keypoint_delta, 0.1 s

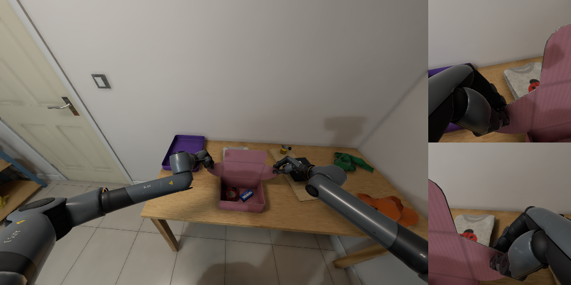R 293 544 434, -60 78 18, 23 -5 97, 0, tips 17 39 123, 24 52 125, 6 53 124, -13 40 62. L -13 543 459, 50 87 5, 4 4 -100, 0, tips 17 -40 124, 24 -53 125, 6 -55 124, -13 -53 121. Base. Camera 1485, 0 65 76, 100 0 0

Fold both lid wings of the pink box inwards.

R493500481504500518510501516t501509497i499494498m500495498r500500498 L502501487503497504497500504t502488496i499507497m500501500r500503499 B500500500
